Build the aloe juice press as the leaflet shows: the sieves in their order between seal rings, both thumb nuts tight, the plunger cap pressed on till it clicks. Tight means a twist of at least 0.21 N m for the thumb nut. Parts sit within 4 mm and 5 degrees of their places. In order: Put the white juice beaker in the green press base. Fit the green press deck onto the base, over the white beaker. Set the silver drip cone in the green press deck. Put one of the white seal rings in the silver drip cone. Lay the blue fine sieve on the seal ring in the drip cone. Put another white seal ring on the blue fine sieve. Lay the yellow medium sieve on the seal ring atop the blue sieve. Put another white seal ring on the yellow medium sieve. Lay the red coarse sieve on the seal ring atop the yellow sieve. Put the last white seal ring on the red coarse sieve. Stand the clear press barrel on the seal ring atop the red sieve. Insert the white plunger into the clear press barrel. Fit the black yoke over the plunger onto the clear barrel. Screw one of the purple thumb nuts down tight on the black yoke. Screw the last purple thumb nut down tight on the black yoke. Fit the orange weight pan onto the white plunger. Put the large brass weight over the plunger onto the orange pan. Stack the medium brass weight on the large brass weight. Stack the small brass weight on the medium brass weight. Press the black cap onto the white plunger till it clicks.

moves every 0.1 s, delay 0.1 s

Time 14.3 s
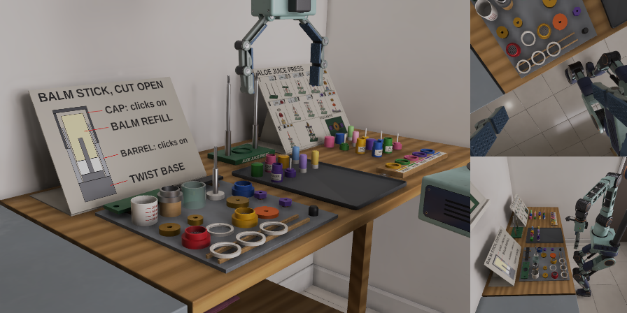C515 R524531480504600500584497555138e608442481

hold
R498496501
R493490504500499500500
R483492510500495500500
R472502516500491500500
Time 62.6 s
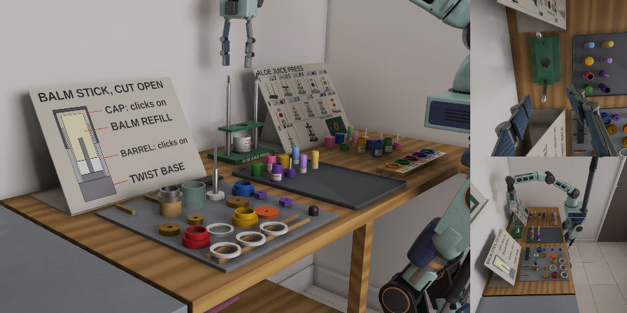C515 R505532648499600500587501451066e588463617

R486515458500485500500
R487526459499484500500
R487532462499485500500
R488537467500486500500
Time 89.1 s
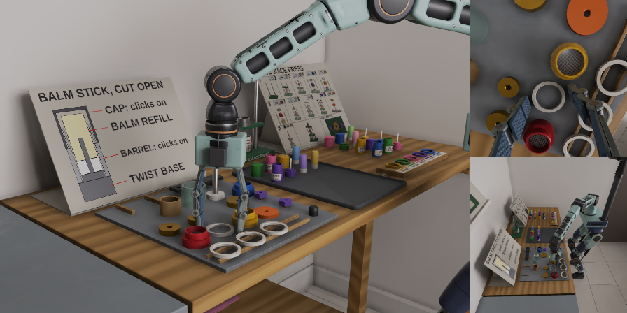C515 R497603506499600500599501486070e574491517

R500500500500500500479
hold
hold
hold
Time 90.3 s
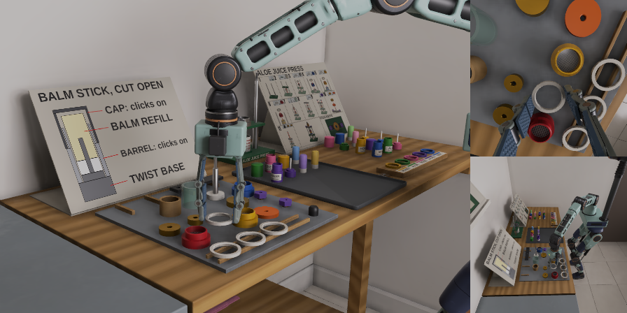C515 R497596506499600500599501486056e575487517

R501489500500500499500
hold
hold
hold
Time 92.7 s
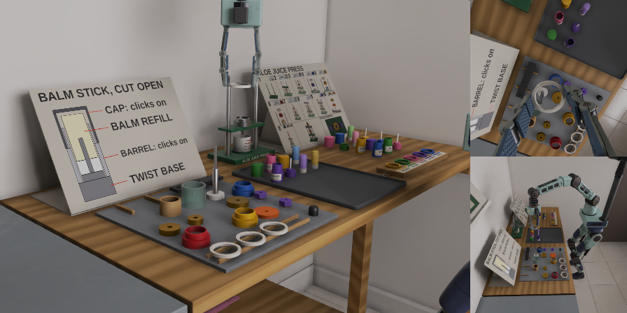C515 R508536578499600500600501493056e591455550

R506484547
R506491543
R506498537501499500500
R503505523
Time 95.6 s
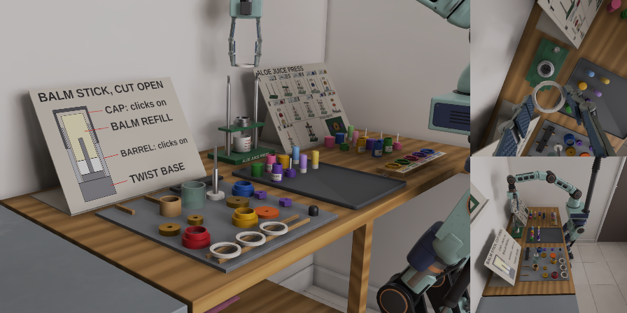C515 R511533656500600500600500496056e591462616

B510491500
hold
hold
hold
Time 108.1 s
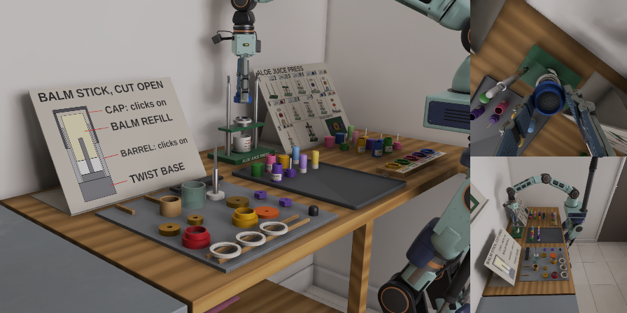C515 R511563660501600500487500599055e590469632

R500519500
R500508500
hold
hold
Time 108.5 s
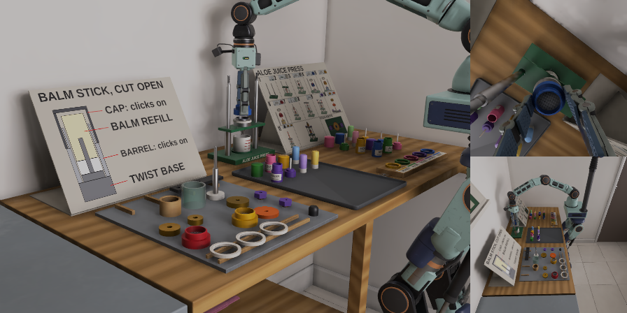C515 R511570660500600500487500599055e589472633

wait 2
R500504499
R500507499
R500508499
R500506500
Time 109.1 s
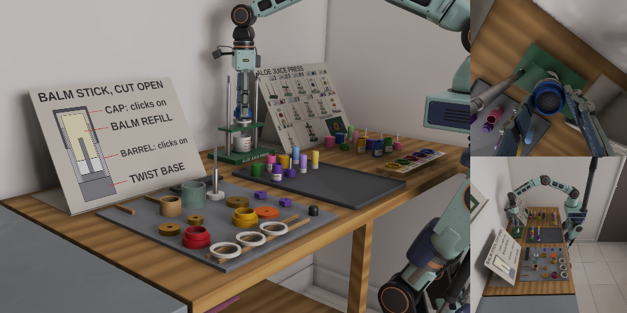C515 R511572660500600500487500599055e589472633

R500505500
R500505500
hold
hold
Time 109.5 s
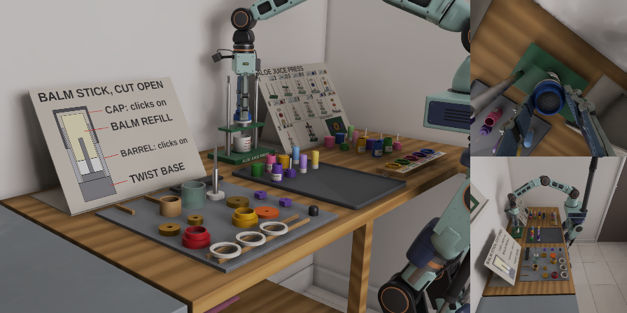C515 R511574660500600500487500599055e588473633

hold
R500500500500500500514
R500500500500500500508
hold
hold
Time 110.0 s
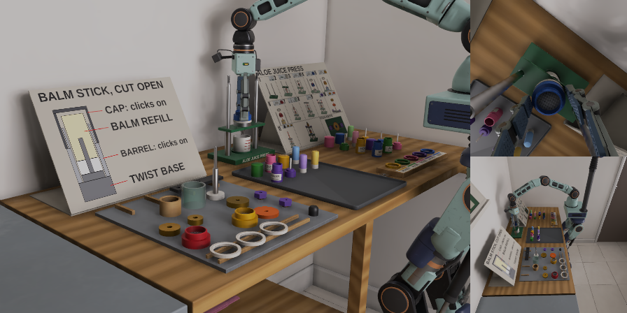C515 R511574660500600500487500599067e588474633

R500494500
R500482500
R501472494
R502469483
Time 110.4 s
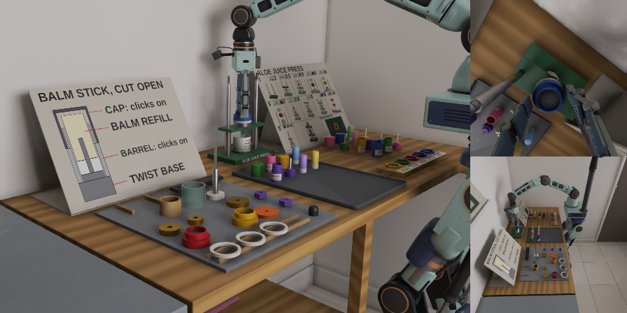C515 R511571660500600500487500599063e589472633

R503473469
R504481456e509474483
R505490448500500500507
R505496445
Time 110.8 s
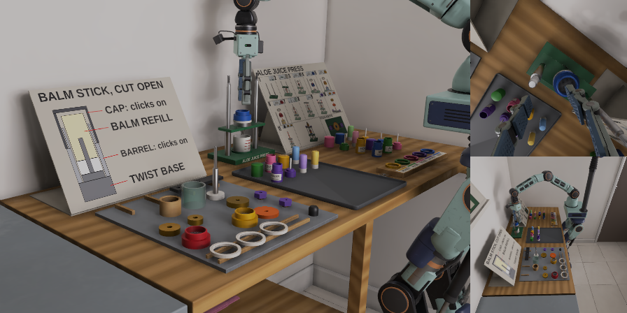C515 R512560647500600500487500599063e593461627

R505499444
R505502445
R505504445
R505505445
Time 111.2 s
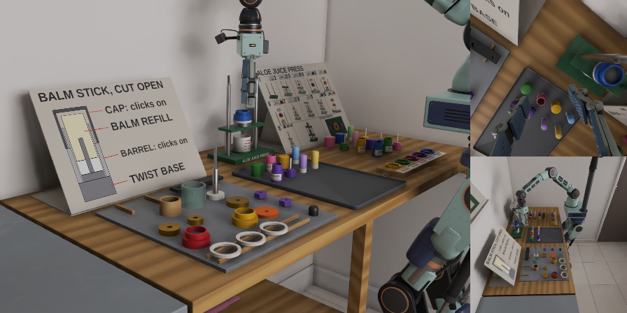C515 R514559623499600500487499599070e595453616

R505506446
R505508446
R505509446
R505509447
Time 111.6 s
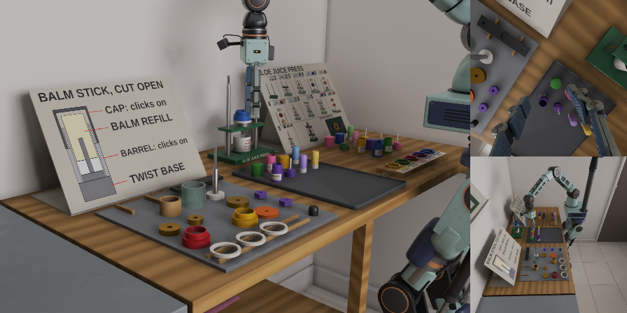C515 R516562599500600500487500599070e594450606

R505510447
R505511447
R505512446
R504513447
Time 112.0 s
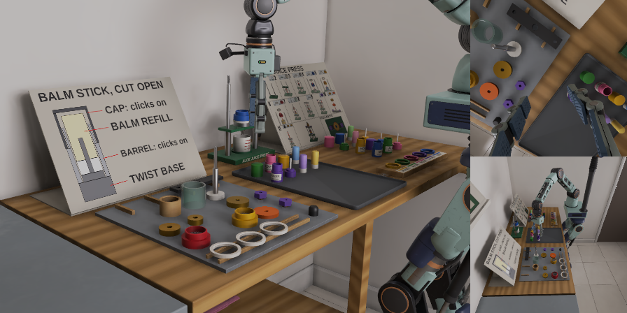C515 R518566575500600500487499599070e592452594

R504513446
R505514448
R505515448
R505516447
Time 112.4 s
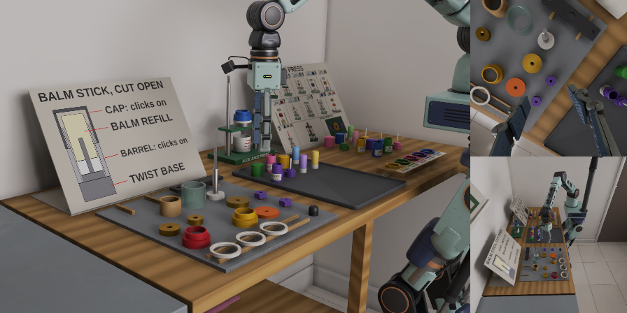C515 R520572552500600501487499599070e589456582

R505517447499500500500
R505517449
R504519450
R504521450
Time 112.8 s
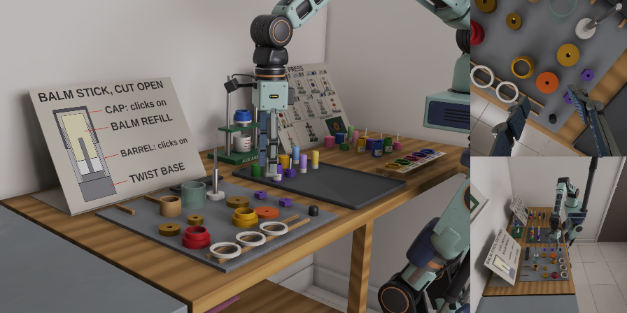C515 R522580528500600500487500599070e587465569

R505523454
R504524460
R502522472
R501518485
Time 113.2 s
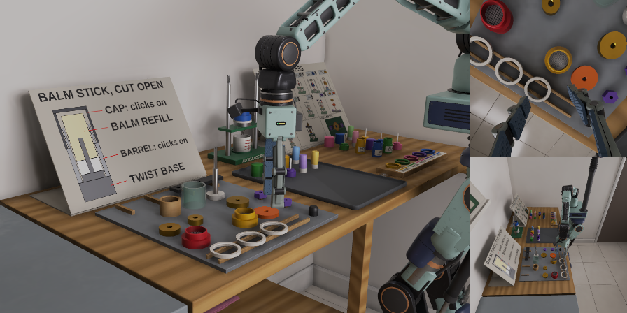C515 R524589508500600501487499599070e585478556

R500511494
R499504499
R500501500
hold
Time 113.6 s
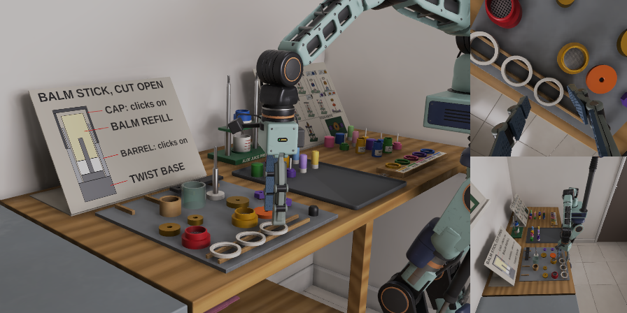C515 R525595504500600500487500599070e585483553

hold
R499507500
R499515500
R500516500
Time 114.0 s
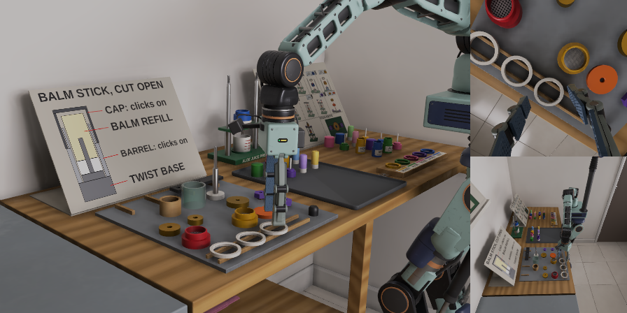C515 R525596504500600500487500599070e585484553

R500510500
R500505500
hold
R500500500
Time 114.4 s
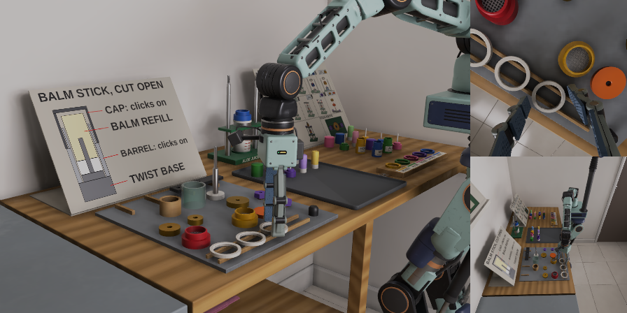C515 R524601504500600500487500599070e584487552

R500500500500500500479
R500500500
hold
hold
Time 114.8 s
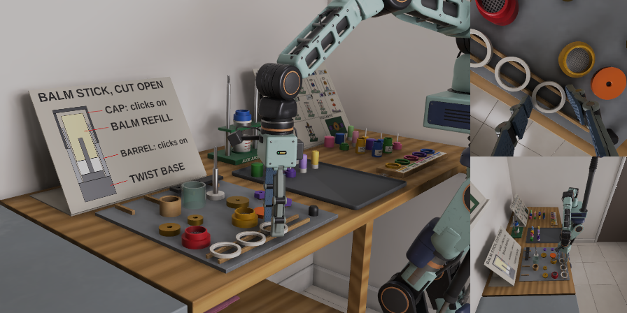C515 R524601504500600500487500599058e584487552

hold
hold
R500499500500500500490
R500492500
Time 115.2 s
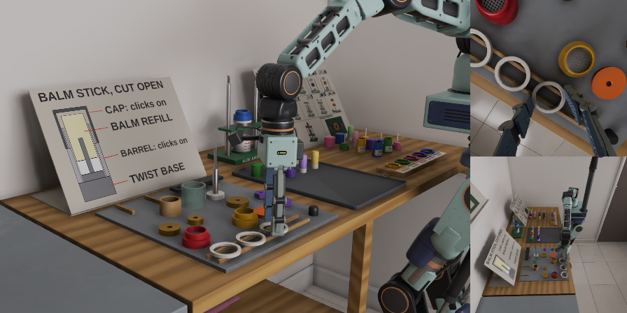C515 R524601504500600500487500599057e584487552

R500485500
R500479500
R501479501
R500482500
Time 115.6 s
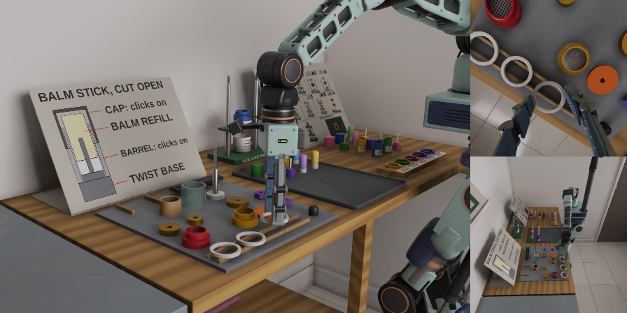C515 R524594504500600500487500599057e585483553

R500488500
hold
hold
hold
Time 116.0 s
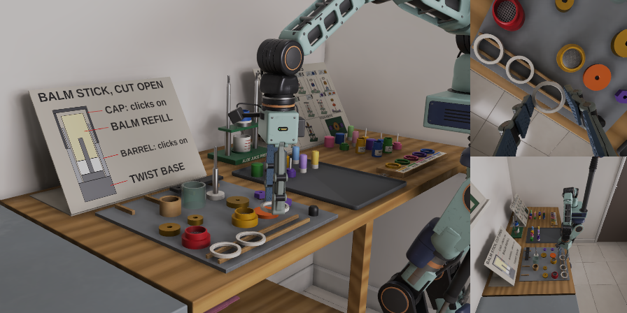C515 R525590504500600500487500599057e586480553

R500500500
R500498501
R499490506
R499481513
R498473525
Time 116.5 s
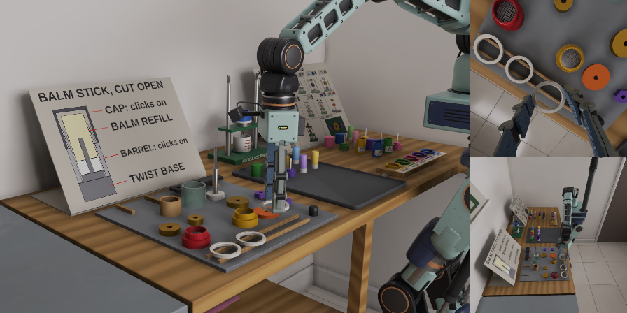C515 R524588505500600500487500599057e586478554

R497471536500501499500
R496471543500502499500
R496473544
R496475545501501499500
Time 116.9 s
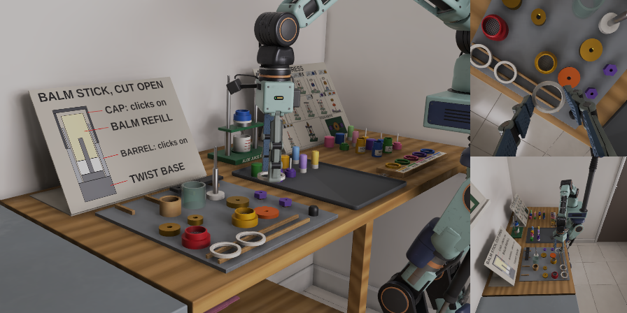C515 R523576519500600499489501599057e588466564

R496477547501502499500
R496478548
R496478547500502500500
R495478548
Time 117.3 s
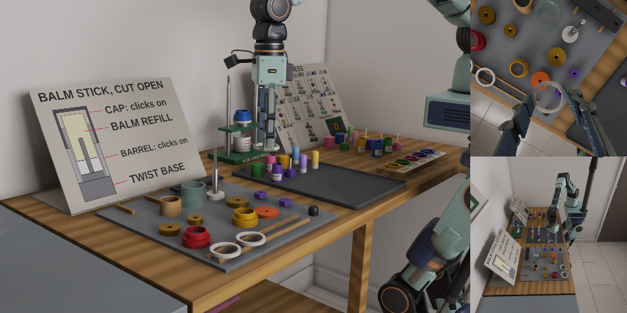C515 R521565540500600500491500600057e591455576

R495479548501501500500
R495480548501502499500
R496481548
R496482549500502500500
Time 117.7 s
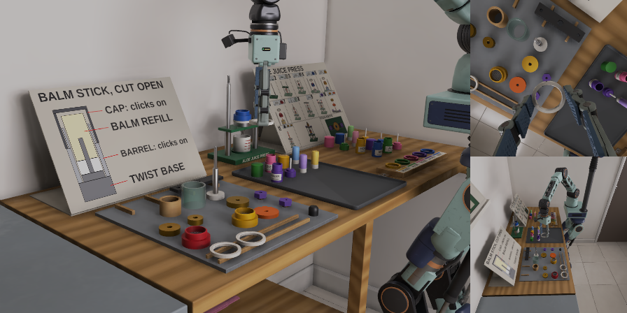C515 R519556561500600500494500600057e595449587

R496482548
R495483548501502500500
R494483550501502500500
R495484550
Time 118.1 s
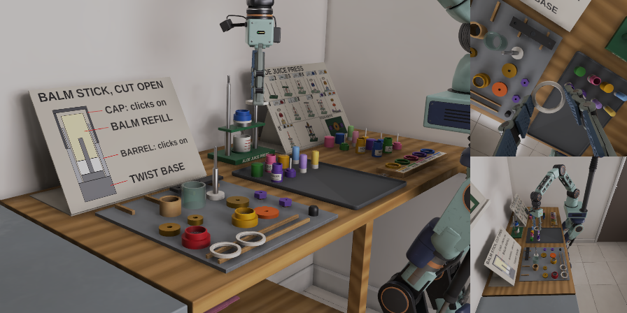C515 R517548583500600500496500600057e598445597

R496485550500502500500
R496485550
R495486550501502500500
R495487551501502500500
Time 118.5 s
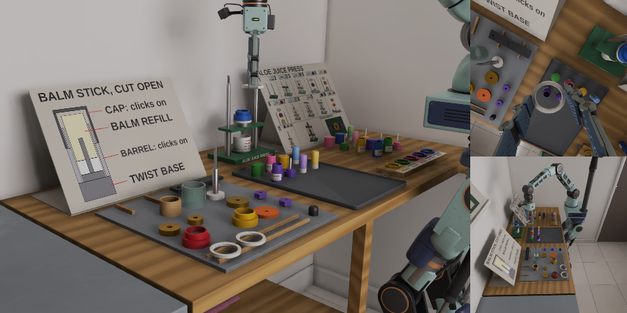C515 R516541605500600499499501600057e600445606

R495488550500502500500
R495489551
R495491552500501500500
R496494551501502500500
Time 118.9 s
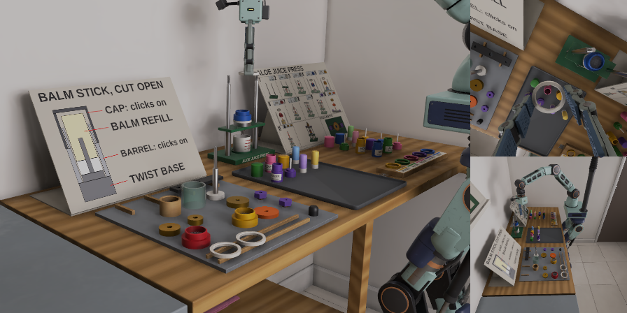C515 R513535627500600499501501600057e599448614

R496496551501502500500
R495501551
R495509547500501500500
R496519534
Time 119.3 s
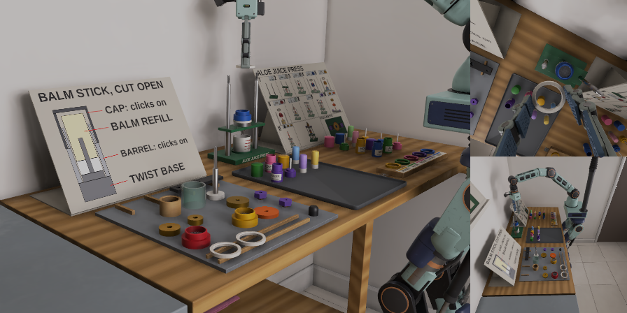C515 R512534650500600499503501600057e595456624

R497529519
R499539508
R500547502
R499545500
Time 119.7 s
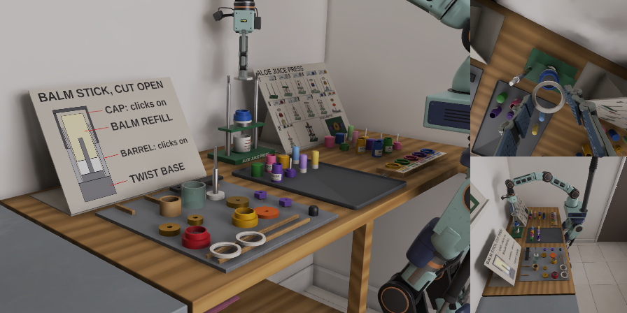C515 R511546660501600499504501600057e592465629

R499540499
R500528499
R500518500
R500507500
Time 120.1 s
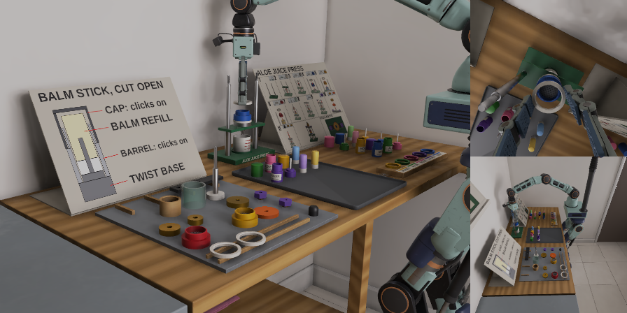C515 R511563660501600500504500600057e589469630

hold
hold
R500500500
hold
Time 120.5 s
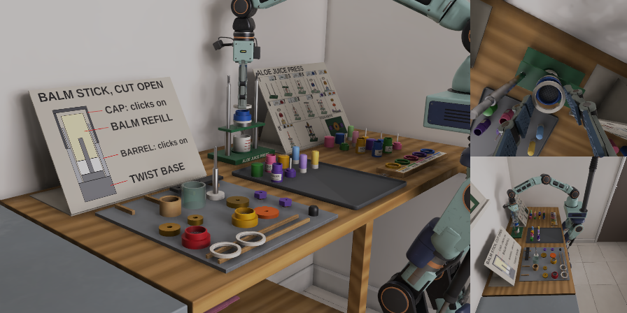C515 R511565660500600500504500600057e589470631

R500503500
R500507500
R500510500
R500509500
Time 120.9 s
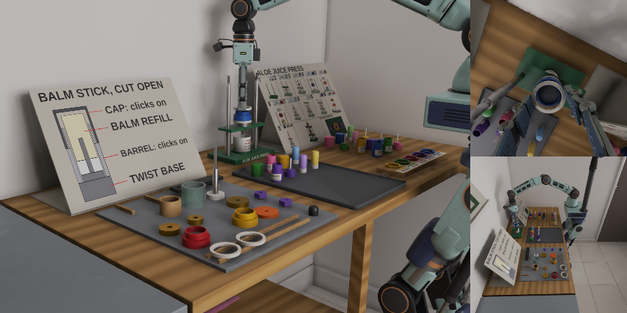C515 R511567660500600500504500600057e589470631

R500508500
R500507500
R500505500
R500502500
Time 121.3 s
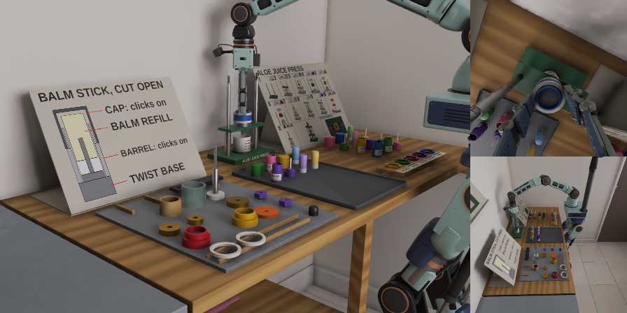C515 R511571660500600500504500600057e588472631

hold
R500501500500501500500
hold
R500501500500500500500
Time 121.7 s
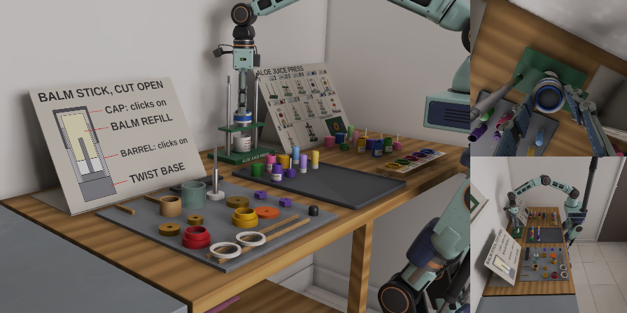C515 R511571660500600500505500600057e588472631

hold
R500501500500500500515
R500501500500500500508
hold
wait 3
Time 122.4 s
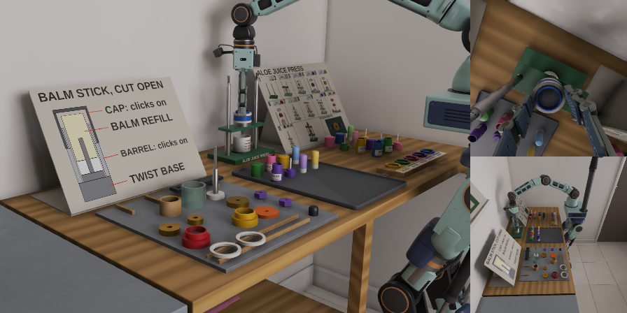C515 R511571660500600500504500600059e588471631

hold
R500499500
R500493500
R500483498
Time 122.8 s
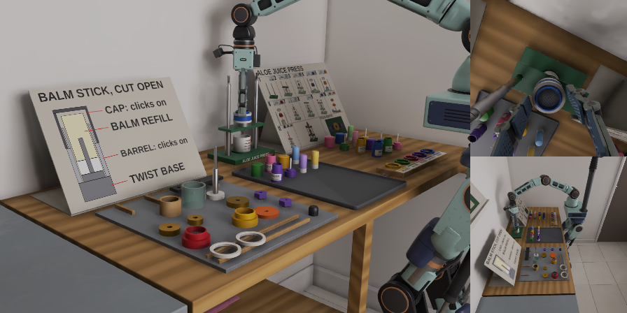C515 R511571660500600500504500600065e588472631

R500475489
R500474474
R500478461500499500500
R500486453
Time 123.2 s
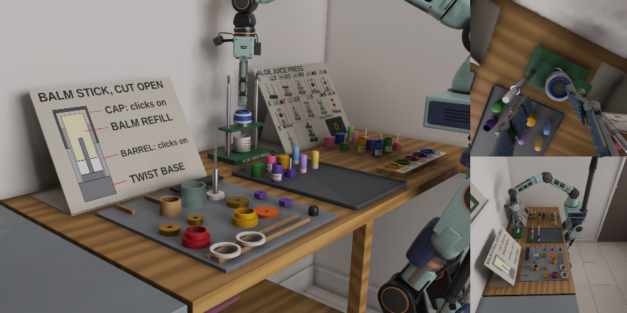C515 R511561652499600500504500600065e590465628

R500493448500499499503
R500497448e502488481
R500500447e501490481
R500503447499499500500
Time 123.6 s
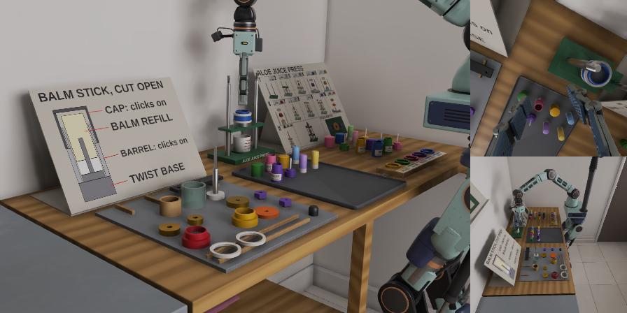C515 R511558630500600501503499600068e592457618

R499505447
R500506448500499500500
R500507447500499500500
R500508446
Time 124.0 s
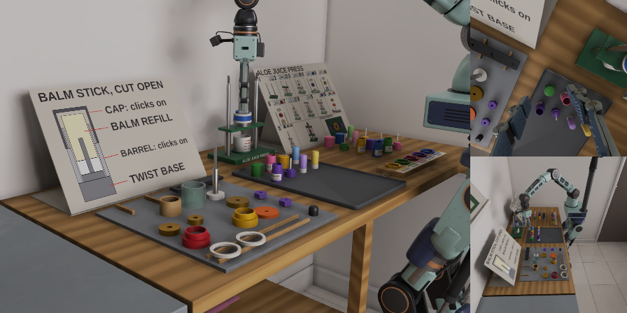C515 R510560606500600501502499600068e591454608

R500509447499499500500
R500510449499498500500
R500511448
R500512448500499500500
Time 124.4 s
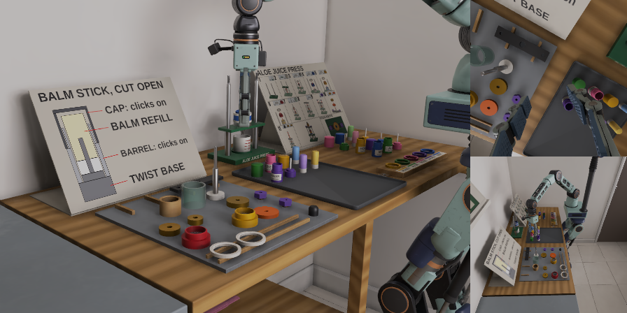C515 R510564583500600500500500600068e589455598

R500512448500499500500
R500513448
R500514449499499500500
R500515450
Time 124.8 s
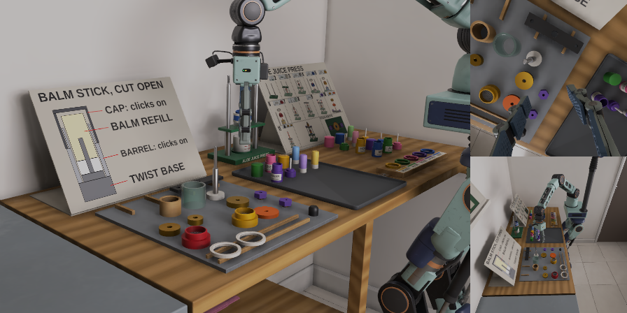C515 R510570560500600500499500600068e586460586

R500516450500499500500
R500517450
R500520449499499501500
R500522452499499501500
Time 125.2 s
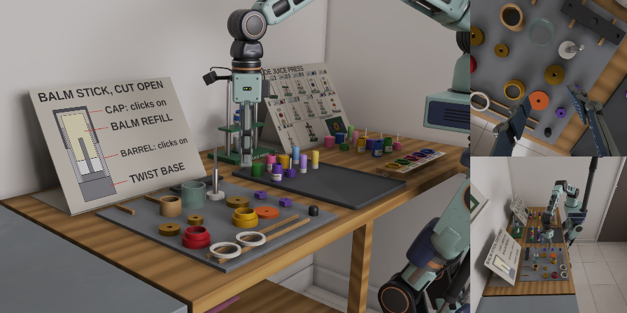C515 R510577537501600501497499600068e583470573

R499522457
R499524462500499500500
R500522473
R500517486
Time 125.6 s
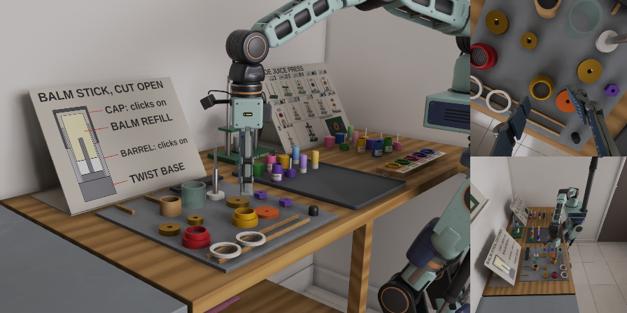C515 R510587519501600501496499600068e581484561

R499511495499500501500
R499505498
hold
hold
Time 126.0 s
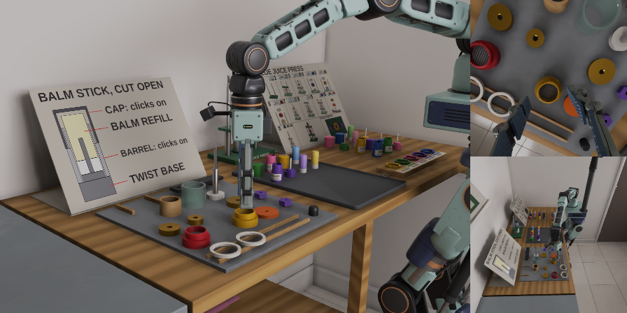C515 R510591517500600500496500600068e580489558

hold
R500508500
R500516500
R500521500
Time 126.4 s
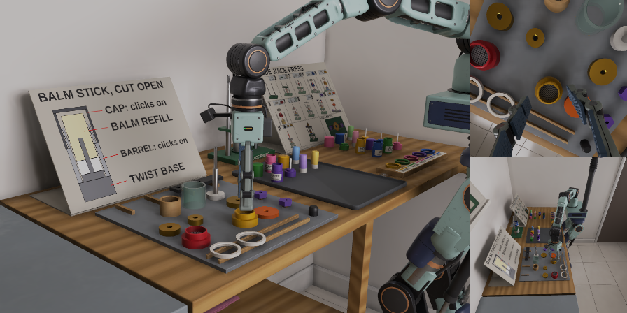C515 R510594517500600500496500600068e580490558

R501521500
R500517500
R499511500
R500505500
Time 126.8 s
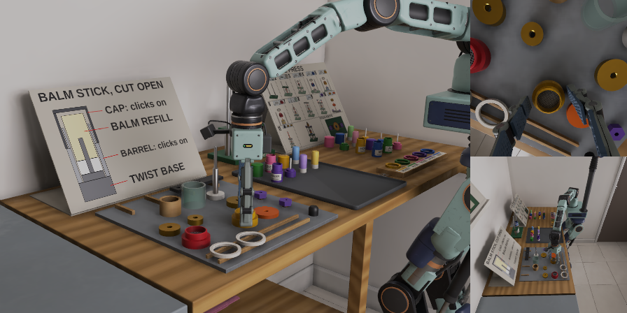C515 R510602517500600500496500600068e579496558

hold
hold
hold
R500500500500500500481
hold
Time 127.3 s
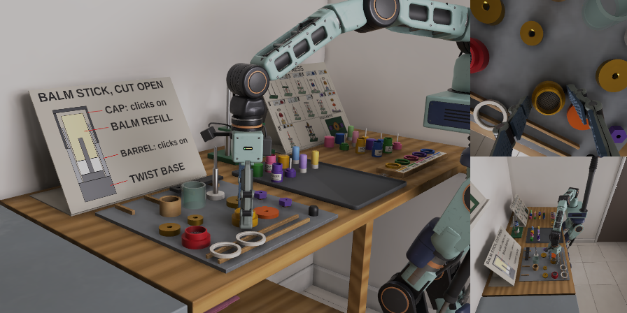C515 R510602517500600500496500600068e579496558

hold
hold
hold
hold
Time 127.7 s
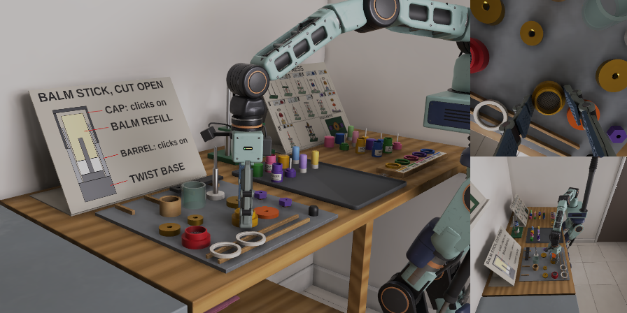C515 R510602517500600500496500600055e579496558

R500496500500500500493
R500488500500500500504
R500481500
R500478500
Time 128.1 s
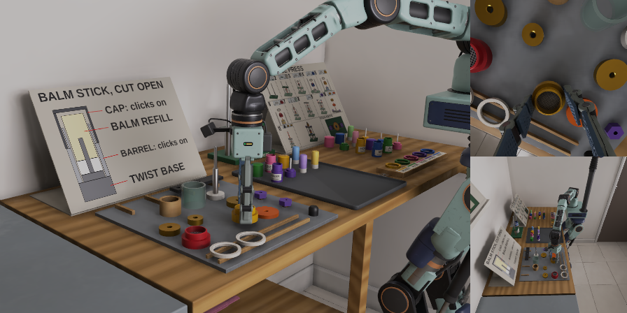C515 R510599517500600500496500600055e580494558

R500480500
R500485500
R500492500
R500497500
